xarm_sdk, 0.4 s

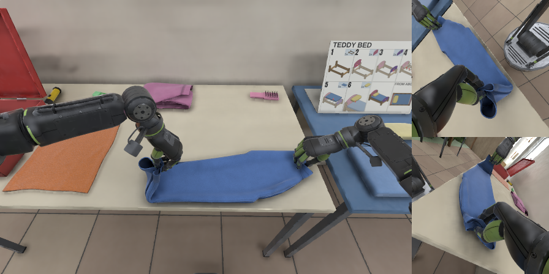R 500 -341 20, 1 20 -98, 1 98 20, 2, tips 18 41 123, 22 60 125, 4 57 125, -13 53 122, -27 54 109. L 433 135 110, 0 41 -91, 2 91 41, 0, tips 14 -39 124, 21 -54 126, 3 -53 125, -12 -47 122, -28 -49 109. Base. Head 0 48. Camera 101 0 610, 67 0 -74, 0 -100 0
right.set_servo_cartesian([499.8, -340.9, 20.3, 168.5, 0.5, 179.1])
right.set_gripper_position(20)
right.move_thumb(18.3, 40.9, 122.8)
right.move_index(22.4, 59.7, 125.2)
right.move_middle(4.3, 56.7, 124.9)
right.move_ring(-12.8, 52.7, 121.9)
right.move_little(-27.3, 53.9, 109.4)
left.set_servo_cartesian([433.1, 135.1, 109.7, 155.6, -0.5, 178.8])
left.set_gripper_position(0)
left.move_thumb(14.4, -38.6, 124.3)
left.move_index(21.3, -53.5, 126.2)
left.move_middle(3.4, -52.7, 124.6)
left.move_ring(-12.3, -47.2, 121.7)
left.move_little(-27.6, -49.3, 109.5)
base.move(0.0, 0.0, 0.0)
head.move(0.1, 47.9)

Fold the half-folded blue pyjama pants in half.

right.set_servo_cartesian([498.5, -342.5, 15.3, 169.0, 0.2, 179.0])
right.set_gripper_position(0)
right.move_thumb(21.5, 77.8, 100.7)
right.move_index(19.8, 36.1, 114.8)
right.move_middle(4.8, 44.6, 119.5)
right.move_ring(-12.7, 51.5, 121.6)
right.move_little(-27.3, 53.8, 109.4)
left.set_servo_cartesian([434.3, 97.1, 100.2, 149.0, 0.0, 178.5])
left.move_thumb(21.6, -80.7, 99.0)
left.move_index(18.7, -27.4, 113.1)
left.move_middle(4.9, -42.2, 119.2)
left.move_ring(-12.2, -47.2, 121.1)
left.move_little(-27.9, -50.1, 109.4)
base.move(-0.1, 0.0, 0.0)
